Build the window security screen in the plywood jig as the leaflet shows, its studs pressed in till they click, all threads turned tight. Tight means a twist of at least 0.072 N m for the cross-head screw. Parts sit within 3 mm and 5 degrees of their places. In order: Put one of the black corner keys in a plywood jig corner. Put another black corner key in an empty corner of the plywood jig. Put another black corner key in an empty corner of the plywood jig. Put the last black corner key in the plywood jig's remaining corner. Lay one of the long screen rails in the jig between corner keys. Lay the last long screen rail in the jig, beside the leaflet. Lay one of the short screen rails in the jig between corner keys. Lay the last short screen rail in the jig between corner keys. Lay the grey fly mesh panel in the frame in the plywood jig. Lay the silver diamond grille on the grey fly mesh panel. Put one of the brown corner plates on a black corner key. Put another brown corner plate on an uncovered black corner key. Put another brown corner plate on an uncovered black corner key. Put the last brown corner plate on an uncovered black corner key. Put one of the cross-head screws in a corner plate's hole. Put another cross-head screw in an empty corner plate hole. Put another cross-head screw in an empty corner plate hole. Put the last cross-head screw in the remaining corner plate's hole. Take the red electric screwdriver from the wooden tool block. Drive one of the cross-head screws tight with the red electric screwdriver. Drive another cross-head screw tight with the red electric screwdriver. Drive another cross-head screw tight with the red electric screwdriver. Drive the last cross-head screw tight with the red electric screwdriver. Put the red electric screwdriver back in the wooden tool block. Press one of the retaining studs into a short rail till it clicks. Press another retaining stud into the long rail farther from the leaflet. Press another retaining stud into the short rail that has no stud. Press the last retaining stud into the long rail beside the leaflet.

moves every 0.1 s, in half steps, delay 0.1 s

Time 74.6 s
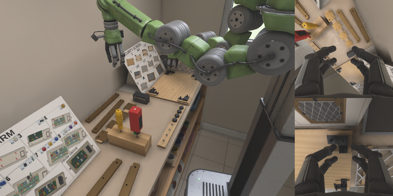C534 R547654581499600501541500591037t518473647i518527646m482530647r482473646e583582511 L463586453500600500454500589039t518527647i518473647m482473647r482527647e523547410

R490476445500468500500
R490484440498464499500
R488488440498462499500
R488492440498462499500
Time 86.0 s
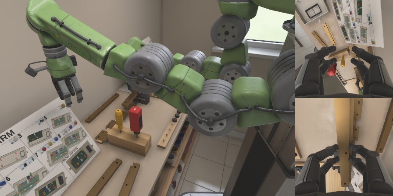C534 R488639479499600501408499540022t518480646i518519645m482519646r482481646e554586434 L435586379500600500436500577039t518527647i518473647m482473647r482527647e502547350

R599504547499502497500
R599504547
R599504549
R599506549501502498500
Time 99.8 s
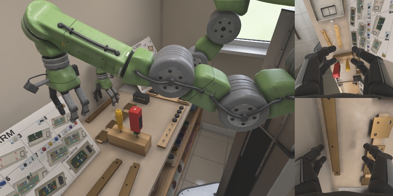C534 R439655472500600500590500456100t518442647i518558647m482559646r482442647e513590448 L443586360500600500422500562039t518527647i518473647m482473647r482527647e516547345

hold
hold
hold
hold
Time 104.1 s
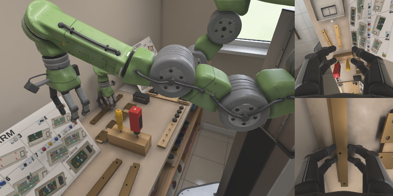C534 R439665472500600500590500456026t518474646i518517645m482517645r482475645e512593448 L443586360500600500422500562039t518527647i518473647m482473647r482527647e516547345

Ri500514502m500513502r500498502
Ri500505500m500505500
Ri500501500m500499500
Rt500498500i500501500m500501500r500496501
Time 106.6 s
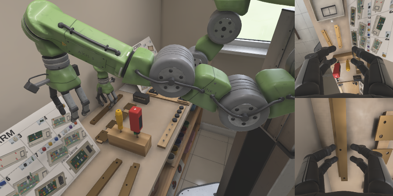C534 R439658472500600500590500456036t518472646i518525646m482524646r482475646e513592447 L443586360500600500422500562039t518527647i518473647m482473647r482527647e516547345

R503484499
Rt500499501
hold
Rm500501500
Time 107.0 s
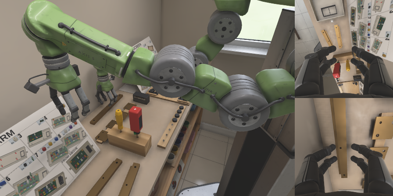C534 R439657472500600500590500456038t518472647i518527646m482527646r482473646e513591447 L443586360500600500422500562039t518527647i518473647m482473647r482527647e516547345

hold
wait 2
R498512499500498500500
R496526500500496500500
R498530499
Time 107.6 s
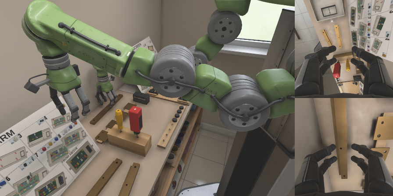C534 R438660472500600500590500457038t518472647i518527646m482527646r482472647e512591448 L443586360500600500422500562039t518527647i518473647m482473647r482527647e516547345

R503524499t500503500i500498500m500498500r500503500
R505518498t500504499i500496499m500496499r500504499
R503512497t500509498i500487497m500488497r500512497
R503508497t500502500i500498500m500498500r500502500
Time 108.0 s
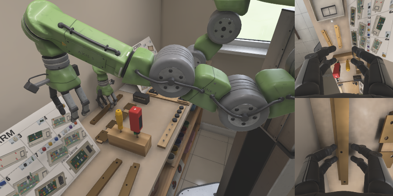C534 R438665472500600500590500457029t518477646i518522646m482523645r482477646e511592448 L443586360500600500422500562039t518527647i518473647m482473647r482527647e516547345

R503502499t500498501i500502501m500502501r500498501
R503502499i500505502
Ri500503501
hold
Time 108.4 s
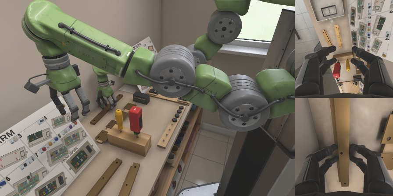C534 R438665472500600500591500458033t518475647i518525647m482524646r482476646e511592448 L443586360500600500422500562039t518527647i518473647m482473647r482527647e516547345

Rt500503500i500497500m500498501r500502501
Rt500504499i500495499m500496499r500503499
Rt500509497i500487496m500488497r500511497
Rt500515495i500479493m500480493r500521493
Rt500512496i500483494m500484494r500517494
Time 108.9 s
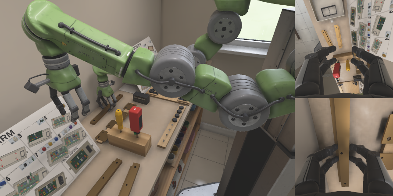C534 R438666472500600500591500457024t518480646i518520646m482520646r482480646e511592448 L443586360500600500422500562039t518527647i518473647m482473647r482527647e516547345

Rt500509497i500487496m500488496r500512496
R503498497t500509497i500485495m500486496r500513496
Rt500514495i500478491m500479492r500520492
Rt500515494m500478491r500522491
Ri500478491
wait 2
R503484499
R504472500
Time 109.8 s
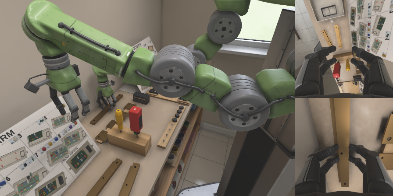C534 R438665472500600500591500457022t518481646i518519646m482519646r482481645e511592448 L443586360500600500422500562039t518527647i518473647m482473647r482527647e516547345

R509460500502502501500
R518458499500506500500
R536456503500516500500
R552456506500526500500
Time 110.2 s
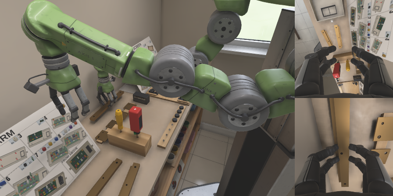C534 R442657473500600500588501452022t518481646i518519646m482519646r482481645e516593447 L443586360500600500422500562039t518527647i518473647m482473647r482527647e516547345

R561458506498530499500
R560460507499532497500
R558466508499530497500
R556472512499528497500
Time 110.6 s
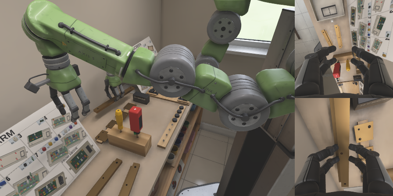C534 R454648475499600500575501434022t518481646i518519646m482519646r482481645e526594446 L443586360500600500422500562039t518527647i518473647m482473647r482527647e516547345

R564474522501526498500
R575474534501522498500
R582474541498518499500
R583474548498516499500
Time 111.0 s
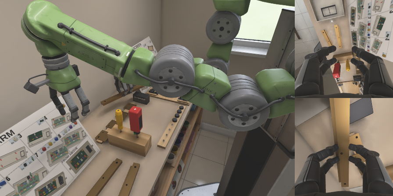C534 R469643482499600500563501422022t518481646i518519646m482519646r482481645e537595446 L443586360500600500422500562039t518527647i518473647m482473647r482527647e516547345

R584476553499516497500
R583476555499516497500
R583478555501516498500
R583478555501516498500e531498509
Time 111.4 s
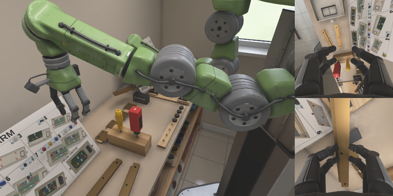C534 R486639494499600500553500415022t518481646i518519646m482519646r482481645e546594448 L443586360500600500422500562039t518527647i518473647m482473647r482527647e515547345

R582478557501518498500e527500514
R582480557501520498500
R582482557501520498500
R583484555499522497500
